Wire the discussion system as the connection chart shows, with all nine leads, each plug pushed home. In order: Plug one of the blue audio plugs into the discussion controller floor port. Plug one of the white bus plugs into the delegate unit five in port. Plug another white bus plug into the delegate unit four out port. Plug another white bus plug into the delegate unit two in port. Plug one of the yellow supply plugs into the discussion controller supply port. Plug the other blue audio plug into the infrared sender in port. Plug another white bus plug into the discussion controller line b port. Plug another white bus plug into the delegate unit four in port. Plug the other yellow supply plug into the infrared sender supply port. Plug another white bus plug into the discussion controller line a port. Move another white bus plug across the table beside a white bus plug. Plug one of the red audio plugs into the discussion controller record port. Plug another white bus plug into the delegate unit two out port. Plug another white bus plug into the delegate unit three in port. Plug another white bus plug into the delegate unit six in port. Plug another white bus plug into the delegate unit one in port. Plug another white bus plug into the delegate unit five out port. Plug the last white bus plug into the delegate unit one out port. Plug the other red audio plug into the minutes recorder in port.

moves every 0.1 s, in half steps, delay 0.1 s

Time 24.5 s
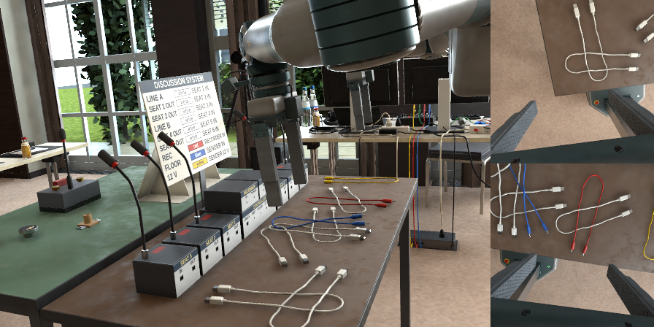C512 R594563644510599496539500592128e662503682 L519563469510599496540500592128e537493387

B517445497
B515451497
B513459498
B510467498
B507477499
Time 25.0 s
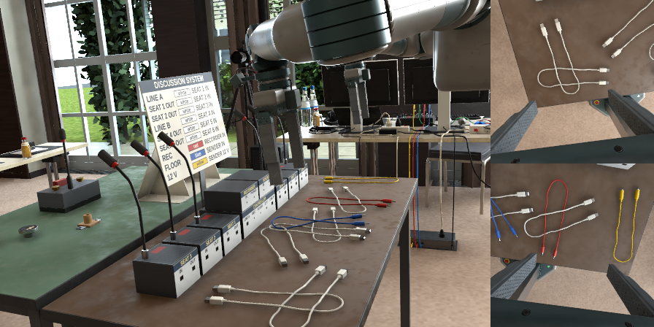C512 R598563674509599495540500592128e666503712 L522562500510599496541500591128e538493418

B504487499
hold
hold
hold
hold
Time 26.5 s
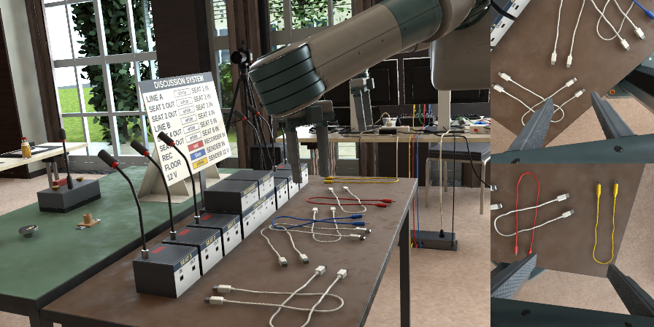C512 R606573694510599495540500592128e681495718 L538576535504600493590500543068e520512454

L575554632506586500500
L575554632506586500500
L574554633506586500500
L574554633506588500500
L574552633506588500500
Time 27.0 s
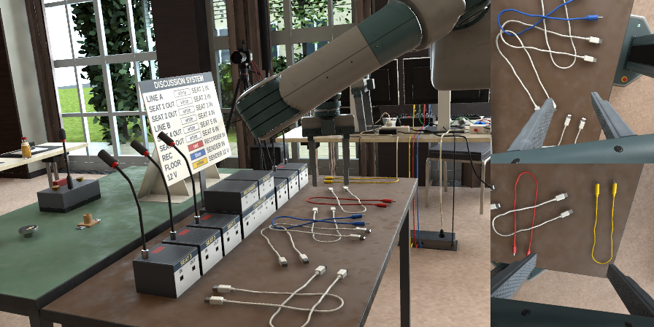C512 R607573694510599496540500592128e682495718 L553588563499600494598500482068e514526489

L574552631506586500500
L574552631506586497500
L575554632506586497500
L574554631506586497500
L572552629506584497500
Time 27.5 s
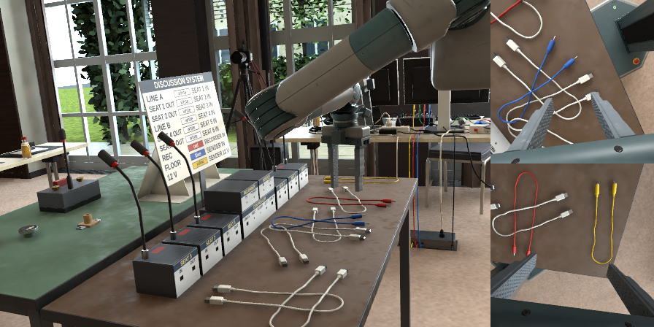C512 R607573694510599496540500592128e681495718 L569599592498600497568499427068e517533523

L569550624504580496500
L558540604503568497500
L546530579503552497500
L527516546504532499500
hold
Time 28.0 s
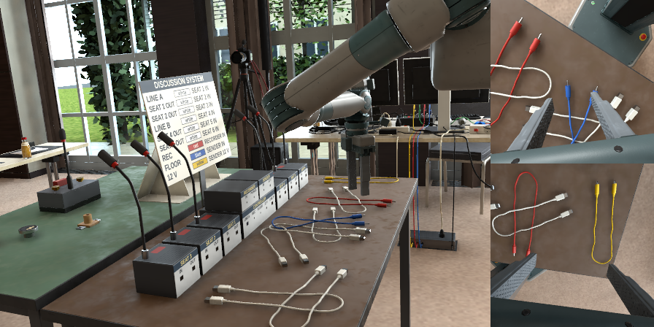C512 R607573694510599496540500592128e681495718 L581609614500600499524499403068e527533549

hold
hold
hold
hold
hold
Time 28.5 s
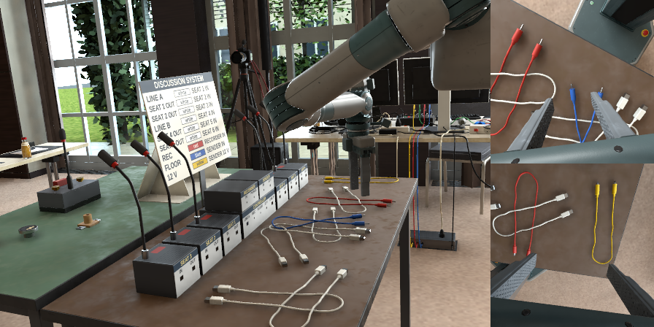C512 R607573694510599496540500592128e681495718 L582609616500600500520500402068e528533551

hold
R501496496
hold
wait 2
L493518493500502500467
L486540492
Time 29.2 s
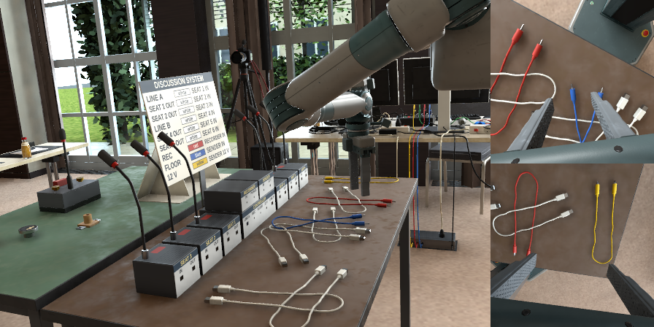C512 R607573694510599496540500592128e681495718 L582609616500600500520500402068e528533551

L481566490499502501500
L484578493499502501500
L491578494e515528493
L496566496
L500550497
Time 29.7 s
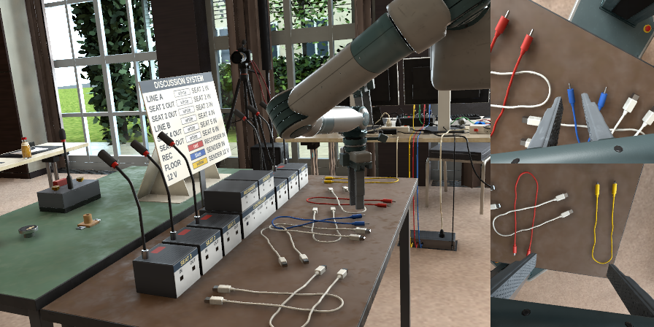C512 R607573694510599496540500592128e681495718 L579622615500600499519499402035e530538548

L501534499
L500520497
L500508497501500499465
hold
hold
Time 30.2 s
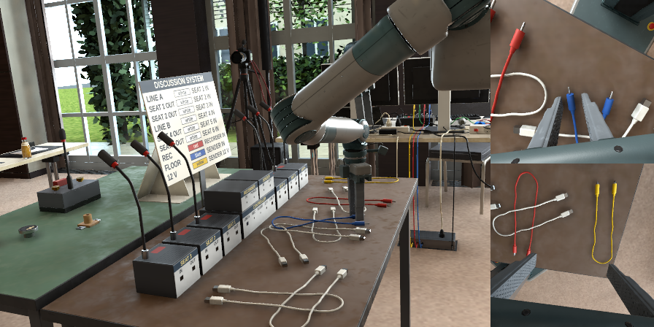C512 R607573694510599496540500592128e681495718 L579629615500600499519499402033e532541548

hold
L504496499
L518480501
L537460505
L554438508
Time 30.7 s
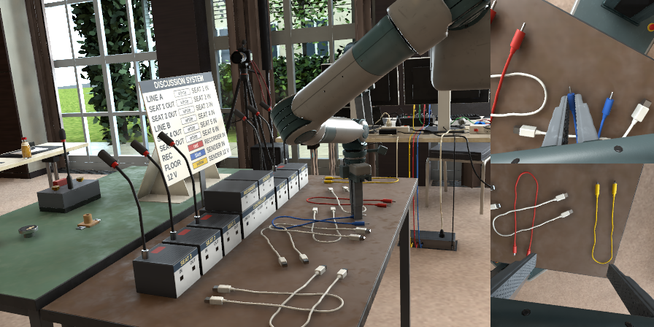C512 R607573694510599496540500592128e681495718 L579629615500600500519500402012e532541548

L558422509499498501500
L537412514499484501500
L504410521500466500500
L455432532500434500500
R499498496 L417456539500408500500
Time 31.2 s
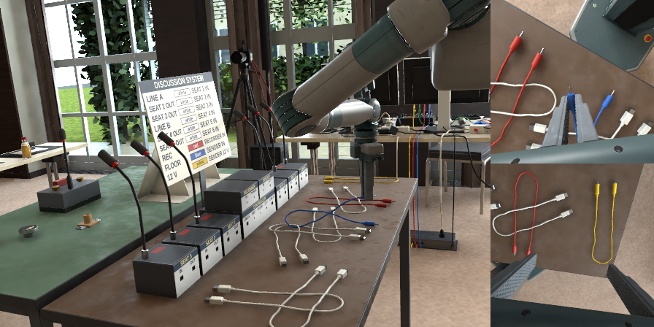C512 R607573694510599496540500592128e681495718 L588613618500600500526500403012e532537554

L390476547500390500500
L382486547500384500500
L382490541500382500500
L382494530500380503500e497508483
L386500508500380503500e494510472
